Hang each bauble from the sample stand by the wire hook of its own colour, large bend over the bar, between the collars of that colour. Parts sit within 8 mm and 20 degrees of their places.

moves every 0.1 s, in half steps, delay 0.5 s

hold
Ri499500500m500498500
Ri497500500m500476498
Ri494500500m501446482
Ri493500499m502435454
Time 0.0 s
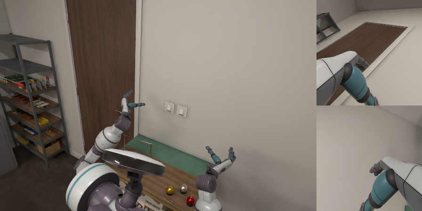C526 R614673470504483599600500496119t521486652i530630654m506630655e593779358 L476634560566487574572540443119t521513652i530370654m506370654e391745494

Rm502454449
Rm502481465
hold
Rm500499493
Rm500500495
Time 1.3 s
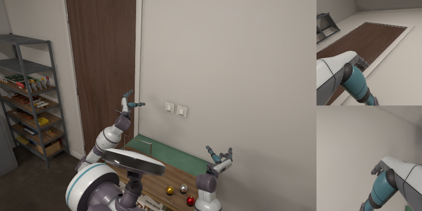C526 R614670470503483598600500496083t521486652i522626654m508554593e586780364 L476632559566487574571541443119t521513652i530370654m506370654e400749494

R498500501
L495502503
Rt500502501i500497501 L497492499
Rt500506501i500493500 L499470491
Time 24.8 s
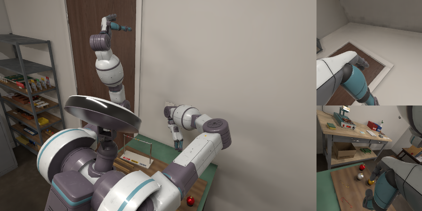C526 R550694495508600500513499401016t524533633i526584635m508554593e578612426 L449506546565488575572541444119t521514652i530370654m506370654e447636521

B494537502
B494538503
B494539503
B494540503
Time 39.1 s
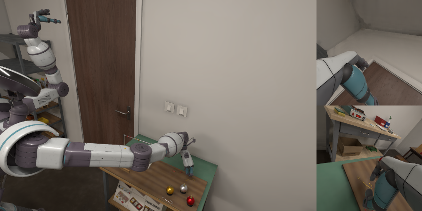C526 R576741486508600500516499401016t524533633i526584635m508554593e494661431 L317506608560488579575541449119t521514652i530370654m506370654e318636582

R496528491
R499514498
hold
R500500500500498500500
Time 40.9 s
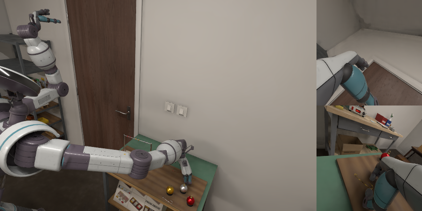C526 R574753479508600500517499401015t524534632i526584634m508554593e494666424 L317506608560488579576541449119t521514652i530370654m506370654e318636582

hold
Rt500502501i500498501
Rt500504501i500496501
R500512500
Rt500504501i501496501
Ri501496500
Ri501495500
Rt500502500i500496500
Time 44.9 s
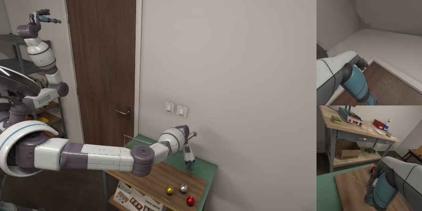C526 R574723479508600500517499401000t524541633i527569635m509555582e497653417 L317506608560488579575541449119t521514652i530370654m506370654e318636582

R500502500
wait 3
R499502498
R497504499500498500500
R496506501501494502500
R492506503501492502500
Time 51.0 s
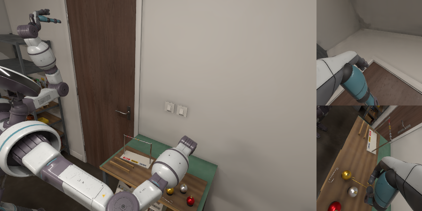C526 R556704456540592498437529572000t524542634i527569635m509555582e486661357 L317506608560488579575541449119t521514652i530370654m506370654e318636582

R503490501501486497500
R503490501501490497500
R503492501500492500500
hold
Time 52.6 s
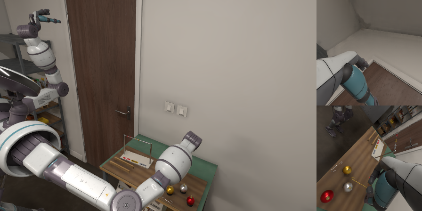C526 R561700460543590509422531554000t524542634i527569635m509555582e489667367 L317506608560488579576541449119t521514652i530370654m506370654e318636582

R474568450
R472544447
R475530456
R487514477
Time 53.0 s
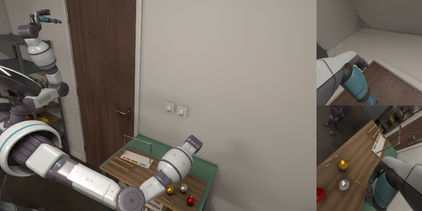C526 R564714468542590508422531554000t524542633i527569636m509555582e489674375 L318506609560488579575541449119t521514652i530370654m506370654e318636582

R496506493
hold
hold
hold
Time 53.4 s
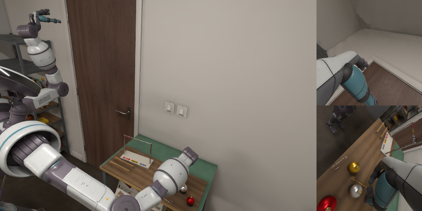C526 R559727459543590508422532554000t524542633i527569636m509555582e485675365 L317506608560488579575541449119t521514652i530370654m506370654e318636582

hold
hold
R500498500
hold
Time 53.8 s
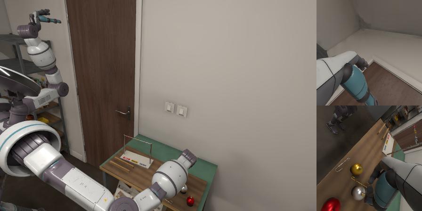C526 R558728457543590509422532554000t524542633i527569636m509555582e484674361 L317506608560488579575541449119t521514652i530370654m506370654e318636582

hold
hold
R478502510
R457502519500498500500
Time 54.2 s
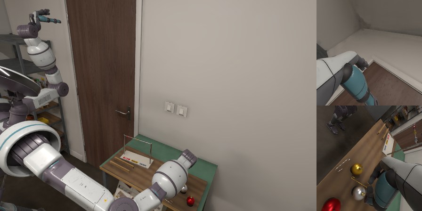C526 R558728457543590509422532554000t524542633i527569636m509555582e484674361 L317506608560488579575541449119t521514652i530370654m506370654e318636582

R454506521
R465506519
R478508515500500500500
R491504508
R498502504
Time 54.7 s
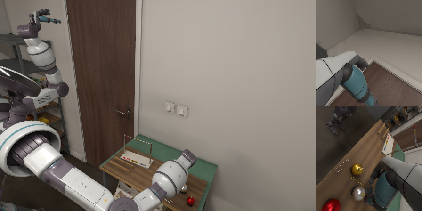C526 R557728458543590509422532554000t524542633i527569636m509555582e484673360 L317506608560488579575541449119t521514652i530370654m506370654e318636582

R499500503
R502498506
R507498510
R507498510
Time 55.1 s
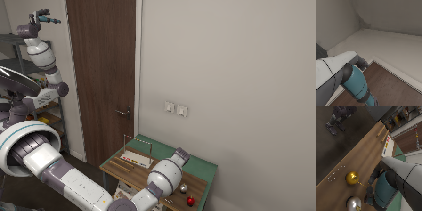C526 R549729461543590509422533553000t524542633i527569636m509555582e483674358 L317506608560488579575541449119t521514652i530370654m506370654e318636582

R505496511
R501492509503502493500
R496490505503504486500
R494482499505506482500
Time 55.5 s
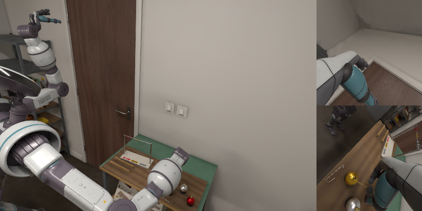C526 R549729463543590509422532553000t524542633i527569636m509555582e483675360 L317506608560488579575541449119t521514652i530370654m506370654e318636582

R496476493509506482500e494448451
R497474492511508481500e494424444
R498474489513508479500e496394445
R496472493514506481500e499360452
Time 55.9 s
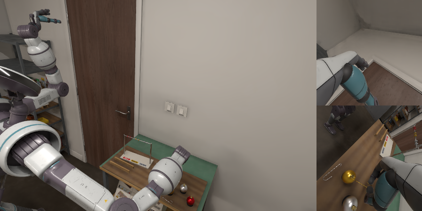C526 R550728465546588509423534554000t524542633i527569636m509555582e483674359 L318506608560488579575541449119t521514652i530370654m506370654e318636582

R494474499513504484500e506334477
R496474501512504485500e504324499
R498474497510506486500
R496480493508506487500
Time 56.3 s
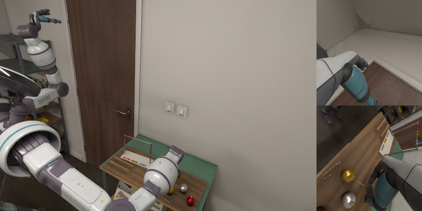C526 R550724464556582510430540559000t524542633i527569636m509555582e483665352 L317506608560488579575541449119t521514652i530370654m506370654e318636582

R497478492512506485500
R497474492512508482500
R496482493509506489500
hold
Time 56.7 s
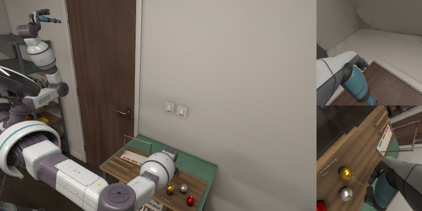C526 R549718464567573514439544566000t524542633i527569636m509555582e483634346 L317506608560487579576541449119t521514652i530370654m506370654e318635582

R500498500502498499500
R501500502
hold
hold
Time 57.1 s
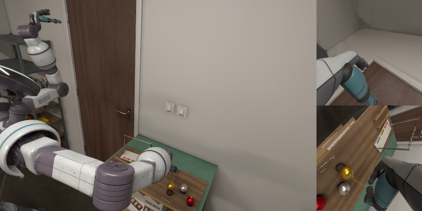C526 R549713462576563515449545573000t524542633i527569636m509555582e481610348 L317506608560488579575541449119t521514652i530370654m506370654e318636582

hold
hold
hold
R486488514502502499500
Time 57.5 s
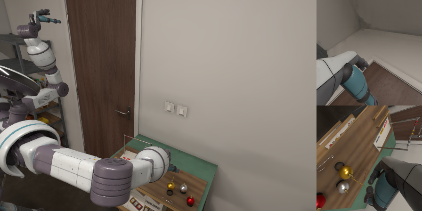C526 R548712462577562516449545574000t524542633i527569636m509555582e480610347 L317506608560488579575541449119t521514652i530370654m506370654e318636582

R465472531502504499500
R446460548505508497500
R434456559507510496500
R425460565509514492500
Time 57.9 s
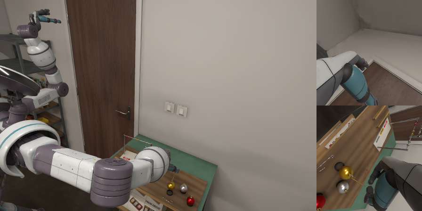C526 R548712462577562516449545574000t524542633i527569636m509555582e480610347 L317506608560488579575541449119t521514652i530370654m506370654e318636582

R425462565511516491500
R438474554511516491500e516624502
R451482542511514491500e508638504
R457488536509514492500e504646514
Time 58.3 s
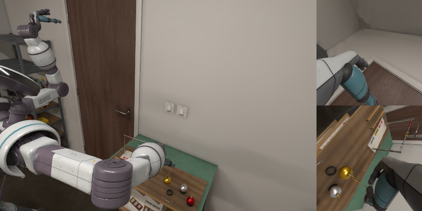C526 R538705471579560514453543577000t524542633i527569636m509555582e481614346 L317506608560488579576541449119t521514652i530370654m506370654e318636582

R454482538511514491500e502644528
R442484543511518488500e502650549
R436488548513522487500
R434486552516526484500
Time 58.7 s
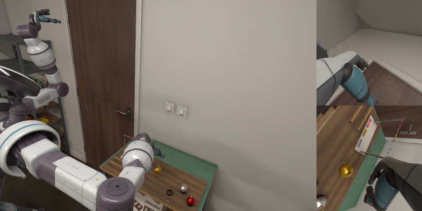C526 R525699482584554509465540585000t524542633i527569636m509555582e483639346 L317507608560488579575541449119t521514652i530370654m506370654e318636582

R433490550518528483500
R432490546517528482500
R432492543517528482500
R436498541517528482500
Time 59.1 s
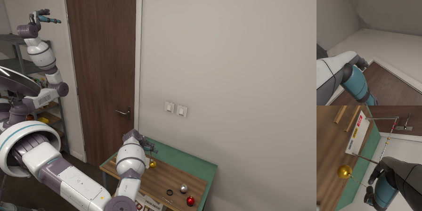C526 R516696488588548504477536591000t524542633i527569636m509555582e483661351 L317506608560488579575541449119t521514652i530370654m506370654e318636582

R437504540517530482500
R441508537517530482500e450598608
R440512536517528482500e444588600
R445518540515526483500e449570592
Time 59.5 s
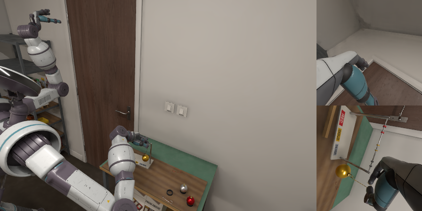C526 R503692498592539492498525597000t524542633i527569636m509555582e481690371 L317506608560488579575541449119t521514652i530370654m506370654e318636582

R452520547513524484500e457550589
R468520553509516489500
R485516553
R497510536
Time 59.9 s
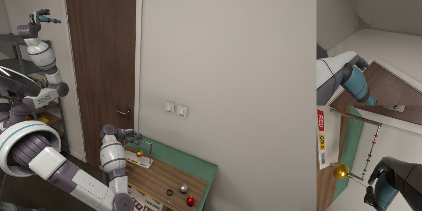C526 R489692505592529475524508597000t524542633i527569636m509555582e470715398 L317506608560488579575541449119t521514652i530370654m506370654e318636582

R500504514
hold
hold
hold
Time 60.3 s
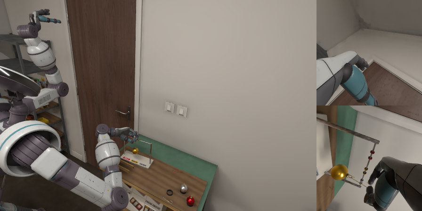C526 R482695514591525466535498594000t524542633i527569636m509555582e464722412 L317506608560488579576541449119t521514652i530370654m506370654e318636582

hold
hold
R501502502
hold
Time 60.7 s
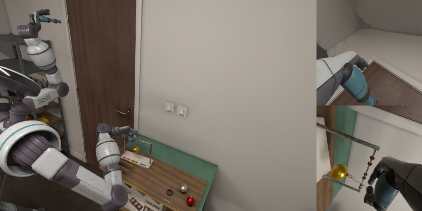C526 R482696517591524466535499594000t524542633i527569636m509555582e463723416 L317506608560488579575541449119t521514652i530370654m506370654e318636582

hold
hold
R501506519499500498500
R503512534
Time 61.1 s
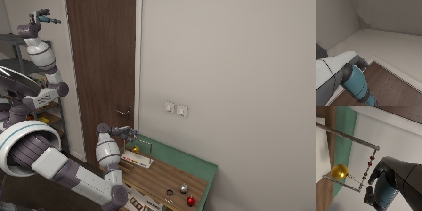C526 R482696517591524466535499594000t524542633i527569636m509555582e463723416 L317506608560488579575541449119t521514652i530370654m506370654e318636582

R501518531
R501520516
R502514503
hold
hold
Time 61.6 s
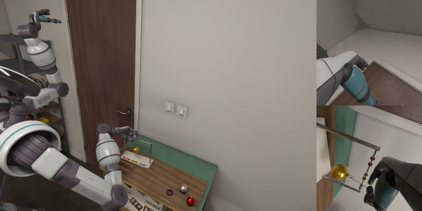C526 R483697519591524466535499594000t524542633i527569636m509555582e462723419 L317506608560488579575541449119t521514652i530370654m506370654e318636582

Rt500502500i501496498
hold
Ri500497499
Rt500500499i500499500
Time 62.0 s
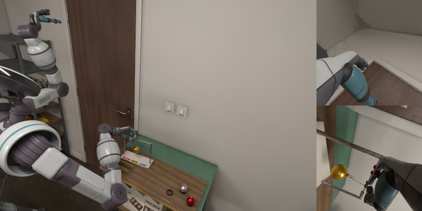C526 R483700523591523466535499594000t524542633i527569636m509555582e461724419 L317506608560488579575541449119t521514652i530370654m506370654e318636582

Ri500501500
Rt500499500
Rt500498500i500501499
Ri500501500
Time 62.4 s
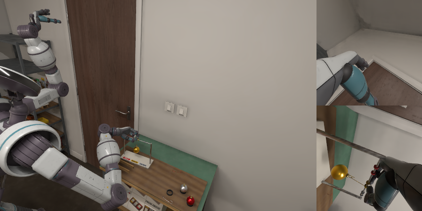C526 R483700522591524466535499594000t524542633i527569636m509555582e461724419 L317506608560488579575541449119t521514652i530370654m506370654e318636582

Rt500496500i499504500
Rt500493500i499510499m500499504
Rt500491501i498512499m500500507
Ri499508500m500500507
